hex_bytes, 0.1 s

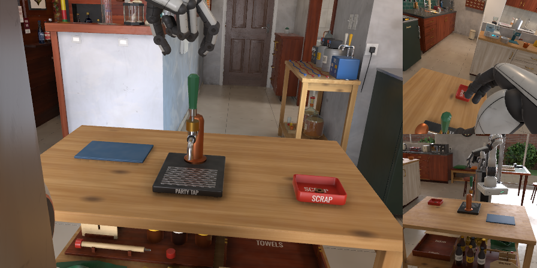R -37 75 788, 15 92 37, 97 -8 -21, 66, tips 21 23 177, 34 110 178, 9 110 178, -14 58 91, -31 56 83. Camera 443, 1 34 94, 100 -3 0

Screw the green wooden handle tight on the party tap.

7CB7EE7AC8048AF7AD82D8008008008008008008008008008008008008077F0812
